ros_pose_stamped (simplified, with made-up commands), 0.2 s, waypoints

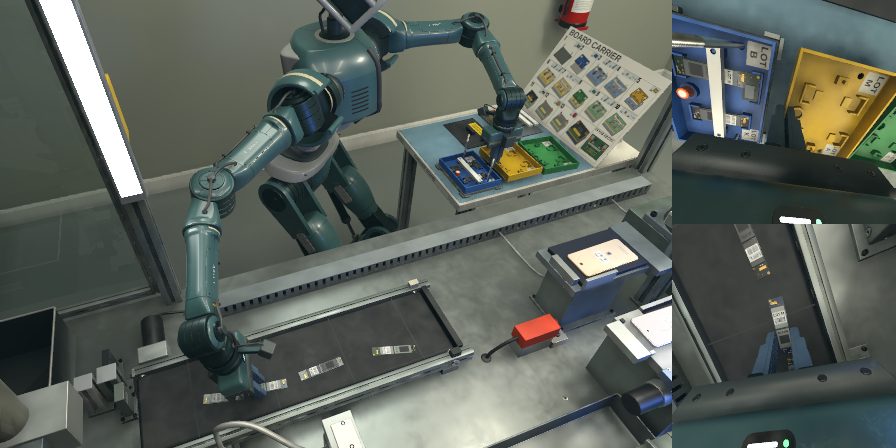R 215 -749 15, 27 21 -94, 61 -80 0, 19. L 477 183 11, 0 0 -100, 70 71 0, 2. Base. Camera 555 -1099 894, -31 65 -69, 90 43 -1
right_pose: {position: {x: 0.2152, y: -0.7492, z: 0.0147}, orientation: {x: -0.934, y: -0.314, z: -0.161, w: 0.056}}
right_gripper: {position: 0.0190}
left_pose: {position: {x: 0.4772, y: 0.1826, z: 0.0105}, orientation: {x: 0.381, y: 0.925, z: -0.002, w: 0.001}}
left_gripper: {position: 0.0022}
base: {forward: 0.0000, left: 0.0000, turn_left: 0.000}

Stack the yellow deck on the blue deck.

right_pose: {position: {x: 0.2147, y: -0.7484, z: 0.0147}, orientation: {x: -0.936, y: -0.308, z: -0.161, w: 0.056}}
right_gripper: {position: 0.0130}
left_pose: {position: {x: 0.4682, y: 0.1783, z: 0.0905}, orientation: {x: 0.381, y: 0.925, z: 0.000, w: 0.000}}
left_gripper: {position: 0.0000}
base: {forward: -0.0005, left: 0.0002, turn_left: 0.000}
